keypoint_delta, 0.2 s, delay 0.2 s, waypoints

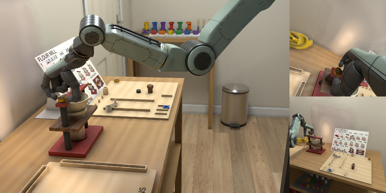R -274 391 994, 0 100 1, -89 -1 46, 24, tips 22 26 128, 22 87 130, 8 52 87, -13 50 75. Base. Camera 582, -1 36 93, 100 3 0

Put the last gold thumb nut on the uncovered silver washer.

R502468510496500503504500498t500500500i500500500m500501501r500499504 B500500500
